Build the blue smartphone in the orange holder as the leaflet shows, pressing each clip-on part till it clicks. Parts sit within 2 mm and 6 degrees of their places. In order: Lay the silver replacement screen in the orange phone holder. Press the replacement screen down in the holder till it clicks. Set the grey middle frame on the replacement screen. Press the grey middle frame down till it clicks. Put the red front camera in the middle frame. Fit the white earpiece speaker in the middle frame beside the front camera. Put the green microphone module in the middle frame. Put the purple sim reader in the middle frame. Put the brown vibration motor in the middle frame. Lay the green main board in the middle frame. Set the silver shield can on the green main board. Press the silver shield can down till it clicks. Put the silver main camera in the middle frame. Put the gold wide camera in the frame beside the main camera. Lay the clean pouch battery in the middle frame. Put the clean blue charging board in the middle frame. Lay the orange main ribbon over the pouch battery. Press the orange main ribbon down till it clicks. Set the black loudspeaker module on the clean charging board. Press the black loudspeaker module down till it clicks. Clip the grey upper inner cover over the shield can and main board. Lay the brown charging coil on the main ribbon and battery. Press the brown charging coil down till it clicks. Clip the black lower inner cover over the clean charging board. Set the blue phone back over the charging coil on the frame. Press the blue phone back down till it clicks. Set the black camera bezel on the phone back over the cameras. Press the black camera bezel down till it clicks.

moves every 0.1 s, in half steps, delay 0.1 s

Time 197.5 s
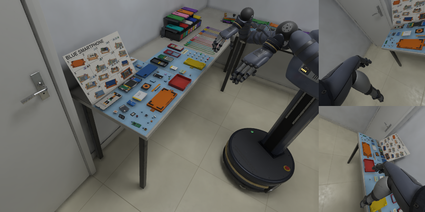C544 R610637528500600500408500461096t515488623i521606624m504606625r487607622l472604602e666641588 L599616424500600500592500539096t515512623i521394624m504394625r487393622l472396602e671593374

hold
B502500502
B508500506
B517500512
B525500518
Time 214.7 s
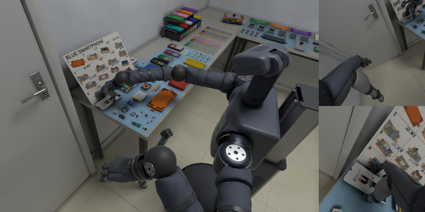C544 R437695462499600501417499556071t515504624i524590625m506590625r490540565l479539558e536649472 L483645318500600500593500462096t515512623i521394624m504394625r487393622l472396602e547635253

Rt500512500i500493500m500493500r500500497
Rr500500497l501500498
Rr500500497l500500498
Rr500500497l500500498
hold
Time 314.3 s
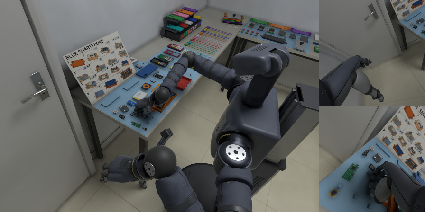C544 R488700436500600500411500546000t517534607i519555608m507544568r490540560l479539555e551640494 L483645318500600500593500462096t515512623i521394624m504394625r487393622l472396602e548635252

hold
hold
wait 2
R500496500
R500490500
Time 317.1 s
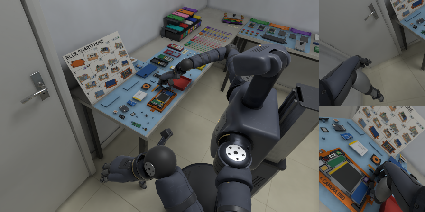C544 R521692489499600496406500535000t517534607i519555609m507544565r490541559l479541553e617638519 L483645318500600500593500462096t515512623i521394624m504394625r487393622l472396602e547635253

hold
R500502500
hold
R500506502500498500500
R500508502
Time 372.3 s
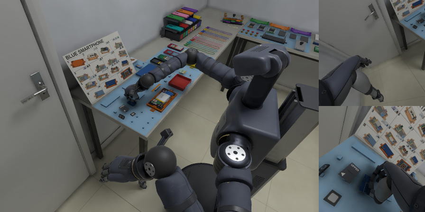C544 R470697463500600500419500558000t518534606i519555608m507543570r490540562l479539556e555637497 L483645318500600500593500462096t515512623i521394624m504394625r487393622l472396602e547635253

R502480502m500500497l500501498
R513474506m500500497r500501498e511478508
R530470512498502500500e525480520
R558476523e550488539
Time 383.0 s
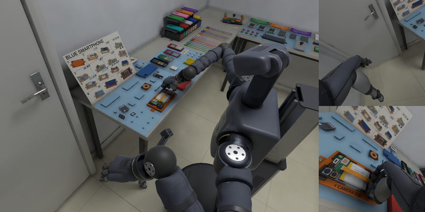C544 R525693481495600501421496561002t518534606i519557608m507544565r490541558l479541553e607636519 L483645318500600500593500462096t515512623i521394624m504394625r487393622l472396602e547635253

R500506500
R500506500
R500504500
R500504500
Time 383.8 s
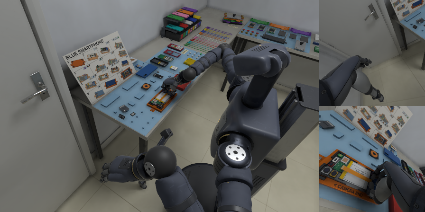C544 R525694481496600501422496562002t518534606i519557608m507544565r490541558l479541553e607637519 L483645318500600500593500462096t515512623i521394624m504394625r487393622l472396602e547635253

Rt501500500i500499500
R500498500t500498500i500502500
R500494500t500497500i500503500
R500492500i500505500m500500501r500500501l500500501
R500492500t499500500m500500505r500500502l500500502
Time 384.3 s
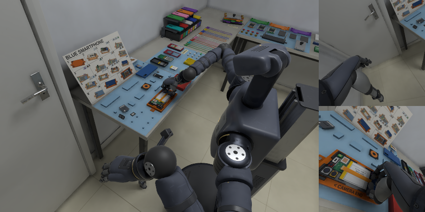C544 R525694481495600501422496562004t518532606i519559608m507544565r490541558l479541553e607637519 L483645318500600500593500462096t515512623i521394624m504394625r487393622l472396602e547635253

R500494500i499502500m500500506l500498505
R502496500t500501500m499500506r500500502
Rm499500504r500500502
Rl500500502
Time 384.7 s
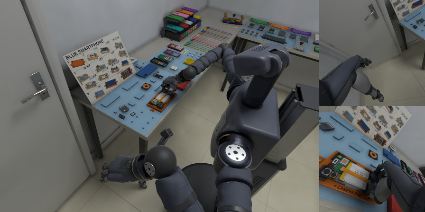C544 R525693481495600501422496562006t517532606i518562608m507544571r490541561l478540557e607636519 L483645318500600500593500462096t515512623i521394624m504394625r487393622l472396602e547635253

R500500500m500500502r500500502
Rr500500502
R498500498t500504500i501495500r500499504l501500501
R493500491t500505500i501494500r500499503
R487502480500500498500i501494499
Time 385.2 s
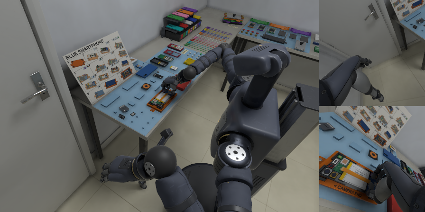C544 R525692481495600501422496562003t518534606i518560609m506543574r490541565l479539559e607636519 L483645319500600500593500462096t515512623i521394624m504394625r487393622l472396602e547635253

R479504467499500494500i501494499
R472504460499500494500i501494500
R474502463499500496500t500501500i500495500
R482502474499500496500t500502500
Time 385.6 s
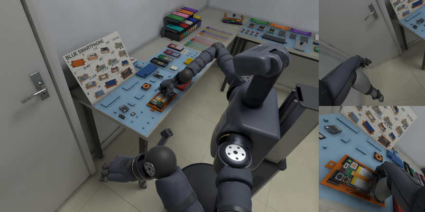C544 R520693473499600500422499562000t518537607i519552608m506543574r490540566l479539560e596636518 L483645318500600500593500462096t515512623i521394624m504394625r487393622l472396602e547635253

R492502487t500504500
R497504496t500504500
R500506500t500505499
R500508500t500502498i501497498m500500498r500500498l500500499
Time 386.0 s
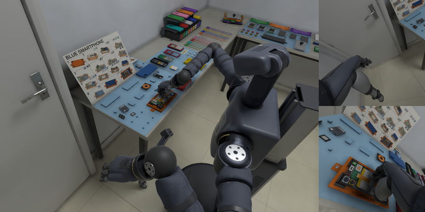C544 R518694471500600500422500562000t518540607i519552608m506543574r490540566l479539560e590635517 L483645318500600500593500462096t515512623i521394624m504394625r487393622l472396602e547635253

R502510500m500500497r500500497l500500497e500500500
R502512500t501507495i502492495m500500497e500500500
R502514500t503520486i504482486m500500497r500500497l500500497e500504500
R502516500t506529476i507474476m500500497r500500497e500504500 Le500496500
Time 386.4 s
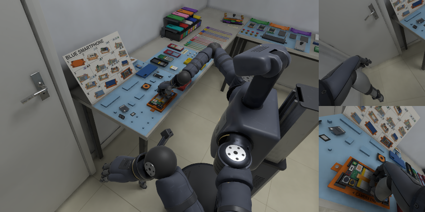C544 R518695471500600500422499562000t517540605i519551606m506544571r490540563l479539557e590635517 L483645318500600500593500462096t515512623i521394624m504394625r487393622l472396602e547635253

Rt506530474i507473474m500500497l501501498
Rm500500497r500500497l501501498
Rm500500497l500501498
Rm500500497r500500497l500500498
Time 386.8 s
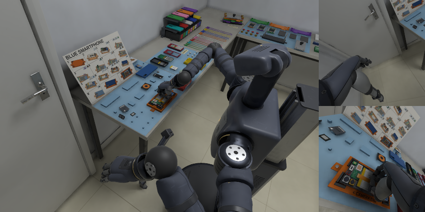C544 R518695471499600500422499562000t517542605i519552606m506544567r491540560l479540554e590635517 L483645318500600500593500462096t515512623i521394624m504394625r487393622l472396602e547635253

R500508500m500500497r499501498l500500498
R500502500l500501498
R500494500m500501498r500501499
R500488500r500501499
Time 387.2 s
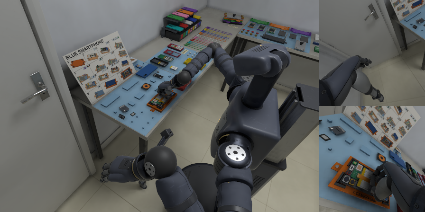C544 R518695471500600500422500562000t517543606i519552607m506544564r490541557l478541552e590635517 L483645318500600500593500462096t515512623i521394624m504394625r487393622l472396602e547635252

R500484500t507528472i508471472m500501499r500501499
R500484500t506527474i507472474r500501499
R500490500r500501499
R500496502
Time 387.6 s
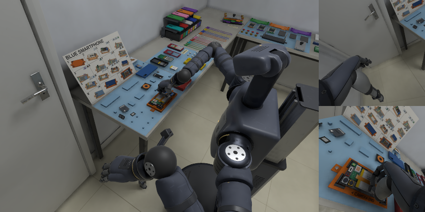C544 R518691471500600500422500562000t517543606i519552607m506545563r490542556l478542551e590634517 L483645318500600500593500462096t515512623i521394624m504394625r487393622l472396602e547635253

Rt506526476i507473476
Rt506524477i507475477m500500499r499501499l500501499
Rt505521481i506478481m500501497r499501498l500501498
Rt504518484i505481484r500501498
Rt503515486i504484487m500501497r500501498l500501498
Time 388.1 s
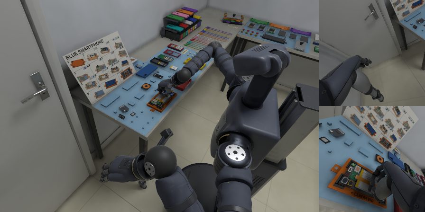C544 R518691471500600500422500562000t517543606i519552607m506545561r490543555l478542550e591634517 L483645318500600500593500462096t515512623i521394624m504394625r487393622l472396602e547635253

Rt503511489i504487490m500501498r500501498
R497500496500496500500t502509491i503490492
R491498491500490500500t501499497i501501498m500498504r500498502l501498503
R479498483500480500500t500486501i499517502m500497510r500496507l502496507
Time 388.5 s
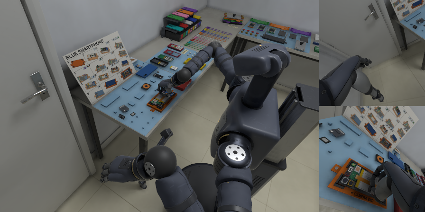C544 R518691471500600500421500561000t517541605i519551606m506546559r490544553l478543548e591634517 L483645318500600500593500462096t515512623i521394624m504394625r487393622l472396602e547635253

R461498472500462500500t499480502i498524503m500497511r500497512l501497508
R445500460500446500500t499481503m500500507e474494492
R431500448498432500500t499490501i498509501m500500506r500501505l500499503e468492491
R422500439498420500500t500497500i499501500m500500505r500500502l500500502e460496488
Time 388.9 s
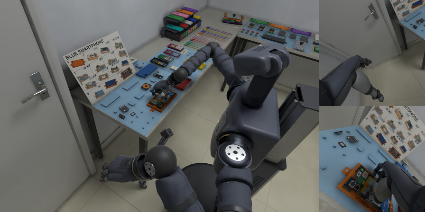C544 R510691465501600500407500538020t517523606i518572608m506543570r490540564l479540556e587633515 L483645319500600500593500462096t515512623i521394624m504394625r487393622l472396602e547635253

R413500434498412502500t500501500r500500501l500500502e444496478
R411500433498412502500i500498499e433498472
R415498434498416502500
R424498439498424502500t500501500l501500501
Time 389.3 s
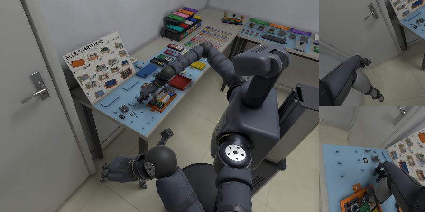C544 R492691451501600500403501476022t517521606i517573608m506543574r490540566l478539559e575632511 L483645319500600500593500462096t515512623i521394624m504394625r487393622l472396602e547635253

R434508449498434502500i500499500
R445516460498446502500t500501500
R464526473498462502500t500501500i500499500
R481528483500478502500
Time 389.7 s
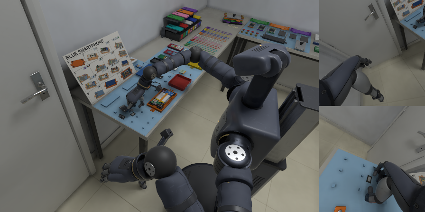C544 R478693439501600500426500432020t517522606i517572608m506543574r490540566l479539560e559637501 L483645318500600500593500462096t515512623i521394624m504394625r487393622l472396602e548635252

R493524493
R498516498500498500500
R500510502
hold
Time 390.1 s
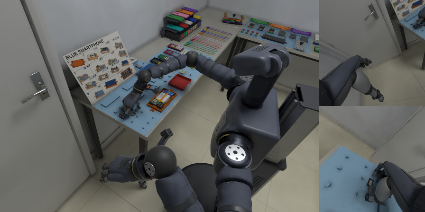C544 R475698437500600500434500425020t517523606i517571608m506543574r490540566l479539560e556642498 L483645318500600500593500462096t515512623i521394624m504394625r487393622l472396602e548635252

R500502500
hold
hold
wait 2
R500504502
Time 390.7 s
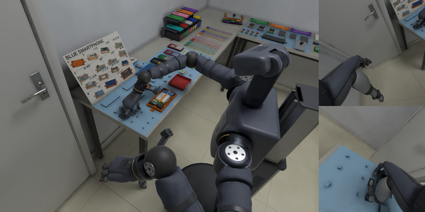C544 R475699437500600500433500425020t517523606i517571608m506543574r490540566l479539560e556642498 L483645318500600500593500462096t515512623i521394624m504394625r487393622l472396602e548635252

R500508502
R500510500
R500506500
hold
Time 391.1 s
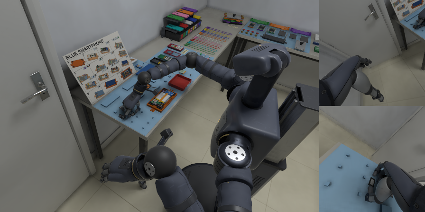C544 R475700437500600500433500425020t517523606i517571607m506543574r490540566l479539560e556643498 L483645318500600500593500462096t515512623i521394624m504394625r487393622l472396602e548635252

R502502500
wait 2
Rt500503500i500496501
Rt500504500
Rt501504500i501495500
R500502502t501503500i501495500
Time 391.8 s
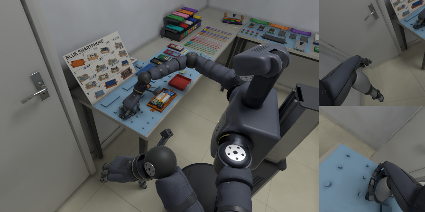C544 R475700437500600500433500425015t517525606i517568608m506543574r490540566l479539560e556643498 L483645318500600500593500462096t515512623i521394624m504394625r487393622l472396602e548635252

Ri501495500
Rt500502500i500495500
Rt500499500i500499500
Rt500502499i500497499m500500498r500500498l500500498
Rm500500497r500500497
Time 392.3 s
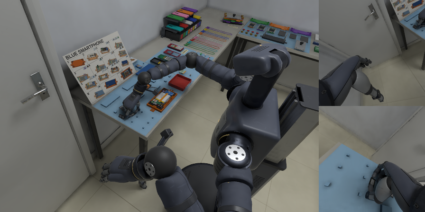C544 R475700437500600500433500425012t517527607i518565608m506543574r490540566l479539560e556643498 L483645318500600500593500462096t515512623i521394624m504394625r487393622l472396602e548635252

Rt500504499i500496499m500500497l500500497
Ri501496499m500500497r500500497
Rm500500497r500500497l500500498
Rt500503498m500500497r500500497l500501498
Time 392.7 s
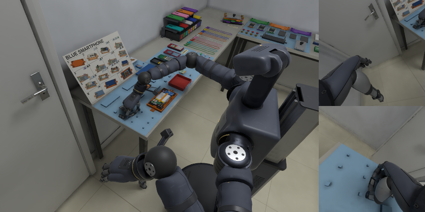C544 R475700437500600500433500425012t517527607i518565608m506543571r490540563l479540557e556643498 L483645318500600500593500462096t515512623i521394624m504394625r487393622l472396602e548635252

hold
R500502500m500500497r500501498l500501498
hold
hold
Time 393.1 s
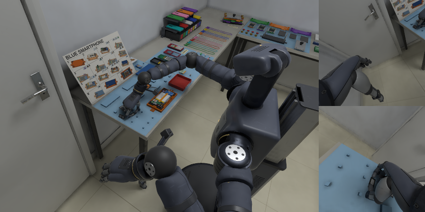C544 R475700437500600500433500425012t518527607i518565608m506543567r490541559l478541554e556643498 L483645318500600500593500462096t515512623i521394624m504394625r487393622l472396602e548635252

R500500500m500501499r500501499
R500496500
R500486500
R502474502e500480502
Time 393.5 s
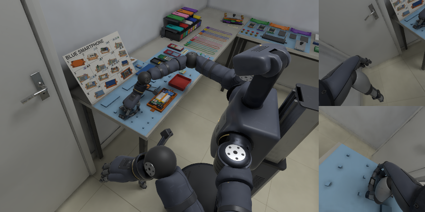C544 R475700437501600500433500425012t518528607i518565608m506544565r490542558l478541553e556643498 L483645318500600500593500462096t515512623i521394624m504394625r487393622l472396602e548635252

R509462507500508500500
R523458517500516500500
R544468534498530500500
R562482551498546500500
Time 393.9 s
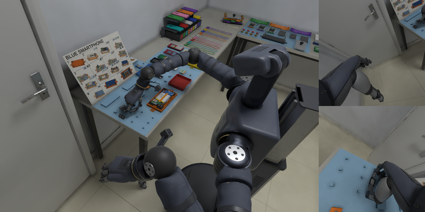C544 R478692440500600500427500431012t518528607i518565608m506544565r490542558l478541553e559638501 L483645318500600500593500462096t515512623i521394624m504394625r487393622l472396602e547635253

R585492566498560500500
R599498576498572498500
R610500584498580498500
R613500588498582498500
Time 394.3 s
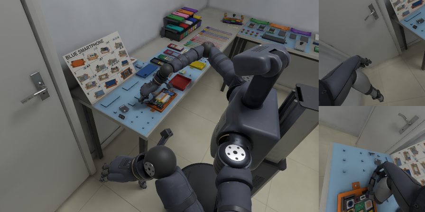C544 R497691455500600498404499473012t518528607i518565608m506544565r490542558l478541553e579633513 L483645319500600500593500462096t515512623i521394624m504394625r487393622l472396602e547635253

R610500586498580498500e617508525
R603500581498576498500e607504514
R590502571498568498500
R574506558500556498500
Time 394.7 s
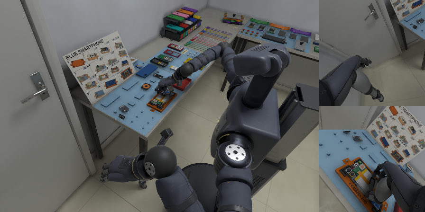C544 R521691473497600496405499531012t518528607i518565608m506544565r490542558l478541553e606634519 L483645319500600500593500462096t515512623i521394624m504394625r487393622l472396602e548635252

R551508541499538496500
R530510526499522496500
R514508512500510498500
R503506504
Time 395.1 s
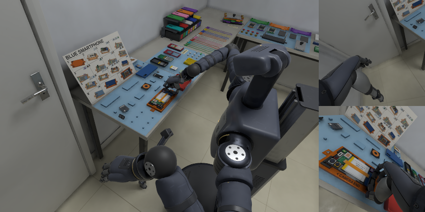C544 R530692481497600496415500553012t518528607i518565608m506544565r490542558l478541553e617637519 L483645318500600500593500462096t515512623i521394624m504394625r487393622l472396602e547635253

hold
R500502500
hold
hold
hold
